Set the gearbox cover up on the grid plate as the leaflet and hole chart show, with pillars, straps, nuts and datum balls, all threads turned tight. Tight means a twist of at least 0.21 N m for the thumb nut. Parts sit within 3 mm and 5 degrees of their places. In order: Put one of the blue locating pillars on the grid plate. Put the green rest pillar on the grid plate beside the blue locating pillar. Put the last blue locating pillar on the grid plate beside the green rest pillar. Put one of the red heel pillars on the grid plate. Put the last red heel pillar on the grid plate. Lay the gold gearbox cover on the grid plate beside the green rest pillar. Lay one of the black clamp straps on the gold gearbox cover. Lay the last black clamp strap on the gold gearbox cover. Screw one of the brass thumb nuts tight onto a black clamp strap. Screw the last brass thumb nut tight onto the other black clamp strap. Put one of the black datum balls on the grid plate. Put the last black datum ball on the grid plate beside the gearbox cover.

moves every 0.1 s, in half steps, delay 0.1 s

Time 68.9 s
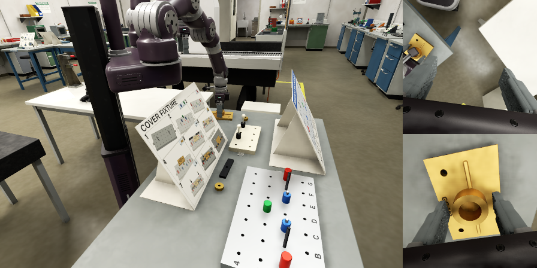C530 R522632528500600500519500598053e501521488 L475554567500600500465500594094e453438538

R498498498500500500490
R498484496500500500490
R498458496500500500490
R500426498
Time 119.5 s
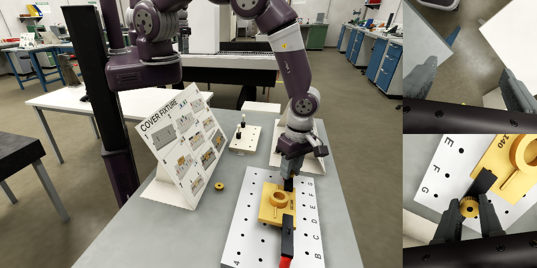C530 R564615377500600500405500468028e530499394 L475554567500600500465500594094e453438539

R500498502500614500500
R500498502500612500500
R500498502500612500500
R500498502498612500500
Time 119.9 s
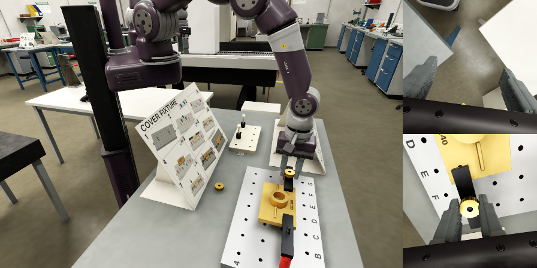C530 R564615377500600501413500549028e530499393 L475554567500600500465500594094e453438539

R500498502498612500500
R500498502500612500500
R500498502500614500500
R500498502500612500500
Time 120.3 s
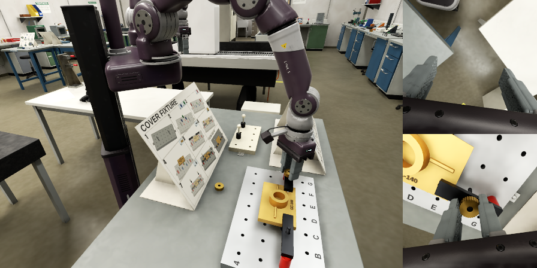C530 R564615377500600500477500597028e531499394 L475554567500600500465500594094e453438539

R500498502500612500500
R500498502498612500500
R500498502498614500500
R500498500498612500500
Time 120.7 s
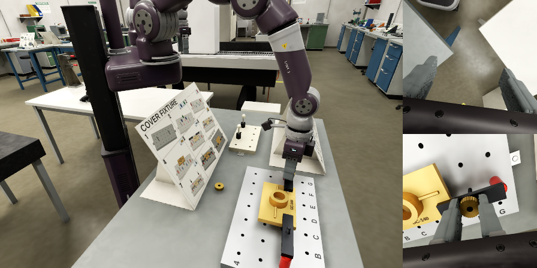C530 R564615377500600500557500582028e531499394 L475554567500600500465500594094e453438539

R500498500498612500500
R500498500498612500500
R500498500498612500500
R500498500498612500500
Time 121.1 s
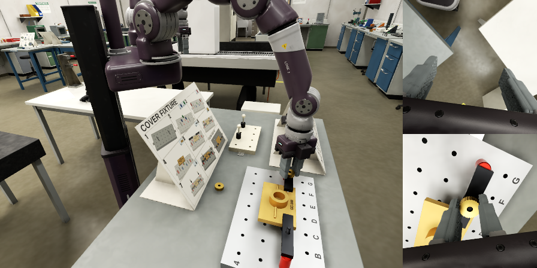C530 R564615377500600500599500513028e531499393 L475554567500600500465500594094e453438539

R500498500498612500500
R500498500498612500500
R500498500498612500500
R498498500498612500500
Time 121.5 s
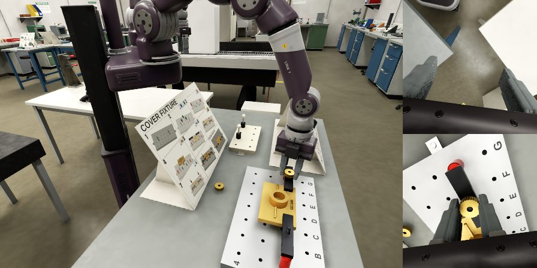C530 R564615377500600500577500436028e531499393 L475554567500600500465500594094e453438539

R498498502498614500500
R498498502498614500500
R498498502498612500500
R498498502498582500500
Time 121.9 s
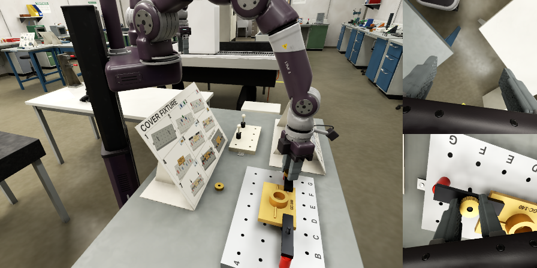C530 R564615377500600500503500400028e531499393 L475554567500600500465500594094e453438539

R498498502498538500500
hold
hold
R498498502500500500514
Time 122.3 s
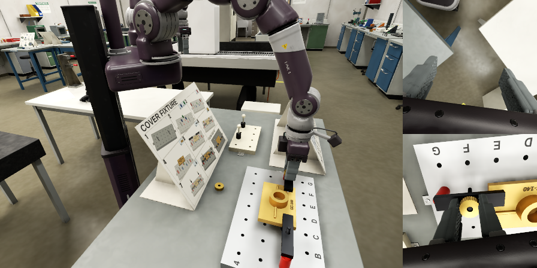C530 R564615377500600500476500403028e531499393 L475554567500600500465500594094e453438539

hold
hold
hold
R498498500500488500500
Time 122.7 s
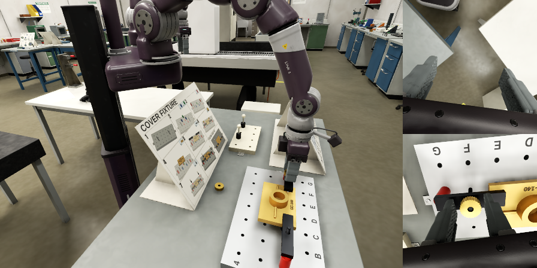C530 R564615377500600500476500403042e531499393 L475554567500600500465500594094e453438539

R498498500500448500500
R498498500500410500500
R498498502500392500500
R496498502500388498500
